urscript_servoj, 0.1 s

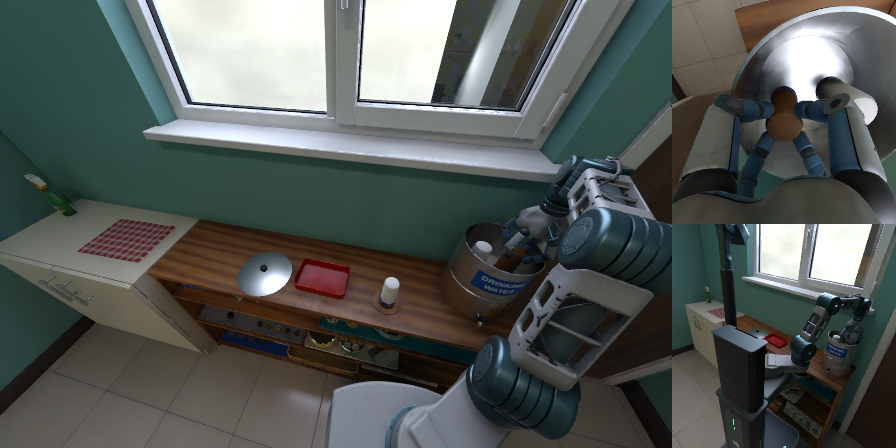R joints 52 -25 19 83 -1 78 -54, 523 -319 255, 1 0 -100, 89 45 1, 42, tips 0 -30 157, 31 0 157, 0 30 157, -30 0 157. Torso joints 589. Base. Camera 23 172 768, 73 8 -67, 11 -99 0
servoj([0.9138, -0.4314, 0.3231, 1.4460, -0.0123, 1.3669, -0.9418])
rq_move(189)
set_thumb([0.000, -0.030, 0.157])
set_index([0.031, 0.000, 0.157])
set_middle([0.000, 0.030, 0.157])
set_ring([-0.030, 0.000, 0.157])
set_torso([0.589])
set_base([0.000, 0.000, 0.0000])

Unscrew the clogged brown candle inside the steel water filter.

servoj([0.9617, -0.4936, 0.3342, 1.4276, -0.0240, 1.3758, -1.3785])
rq_move(212)
set_thumb([0.000, -0.008, 0.146])
set_index([-0.002, 0.000, 0.139])
set_middle([0.000, -0.002, 0.140])
set_ring([0.003, 0.000, 0.139])
set_base([0.000, 0.000, 0.0002])
